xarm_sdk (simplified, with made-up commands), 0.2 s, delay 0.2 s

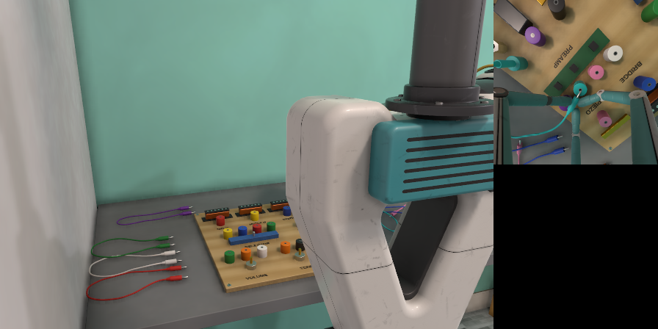R 614 -271 13, 0 0 -100, 98 21 0, 12, tips 0 -14 166, 7 6 168, -11 7 167. Base. Camera -292 259 516, 91 -28 -31, -29 -96 -1
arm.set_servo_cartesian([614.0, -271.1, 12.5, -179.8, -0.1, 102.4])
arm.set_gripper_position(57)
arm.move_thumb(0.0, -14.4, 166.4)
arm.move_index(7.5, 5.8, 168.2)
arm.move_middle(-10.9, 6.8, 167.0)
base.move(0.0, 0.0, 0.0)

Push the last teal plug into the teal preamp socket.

arm.set_servo_cartesian([613.5, -271.1, 10.9, -179.8, -0.1, 102.4])
arm.set_gripper_position(5)
arm.move_thumb(0.0, 2.7, 156.5)
arm.move_index(-8.3, -5.2, 154.8)
arm.move_middle(8.0, -4.2, 154.9)
base.move(0.1, 0.2, 0.0)
